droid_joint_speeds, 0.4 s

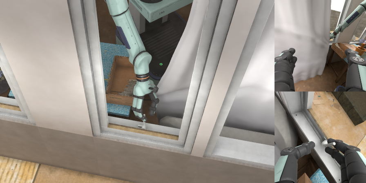R joints 48 40 15 110 39 -21 1, 613 -560 95, 54 -20 -82, 10 -95 29, 35, tips 0 -28 177, 15 32 179, -15 27 178. L joints 1 33 -13 143 82 73 -101, 477 31 297, 39 -88 -27, -88 -44 19, 152, tips 0 92 177, 15 -91 178, -15 -91 178. Torso joints 365. Camera 1338 -1117 1642, -46 32 -83, 55 83 1

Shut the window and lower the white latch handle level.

[0.01, -0.01, 0.02, 0.03, -0.01, -0.03, 0.02, 0.86, 0.000, 0.000, 0.000, 0.000, -0.015, -0.008, 0.000, 0.000, 0.000, 0.00, 0.00, 0.00, 0.00, 0.00, 0.00, 0.00, 0.00, 0.000, 0.000, 0.000, 0.000, 0.000, 0.000, 0.000, 0.000, 0.000, 0.000]
